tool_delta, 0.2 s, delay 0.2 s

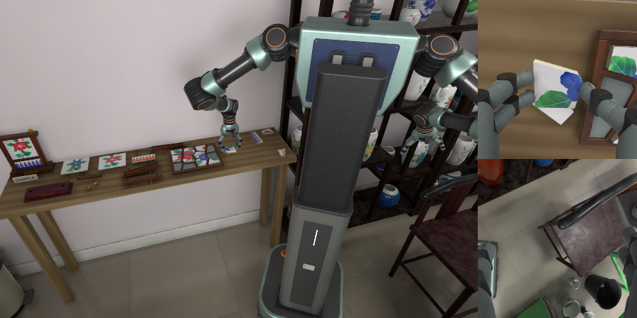R 780 738 1061, 39 87 30, 92 -34 -18, 126, tips 0 -75 146, 12 74 147, -12 74 147. L -47 876 1275, 0 100 -1, -96 0 -29, 43, tips 0 31 145, 12 -30 147, -12 -30 147. Base. Camera 946, 0 60 80, 100 0 0

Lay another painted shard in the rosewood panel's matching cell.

R500500500 L473580512500499500485t500490498i500509499m500507498 B500500500
